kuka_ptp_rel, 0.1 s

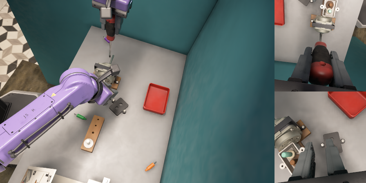R joints 93 39 84 93 72 61 -9, 613 -68 126, 38 42 -83, 74 -67 0, 23. L joints 134 -8 28 46 20 -109 137, 597 55 306, -1 1 -100, -97 24 1, 32. Torso joints 746. Camera 640 -404 788, 9 46 -88, 99 6 13

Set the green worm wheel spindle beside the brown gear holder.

R: PTP_REL {A1 0.45, A2 -1.07, A3 -0.58, A4 2.59, A5 -3.27, A6 0.30, A7 5.63}
L: GRIP(0.9)
